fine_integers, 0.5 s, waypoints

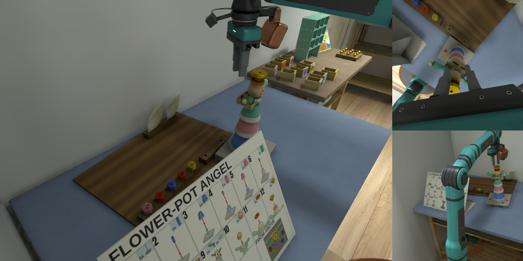R 720 49 313, -2 -1 -100, 88 -47 -1, 32. Base. Camera 309 607 586, 59 -56 -58, -68 -73 1
72036,4881,31302,-26906,-16194,278,3163,0,0,0

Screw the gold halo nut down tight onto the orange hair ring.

70009,3401,33247,-23947,-20667,-160,5798,16,4,1
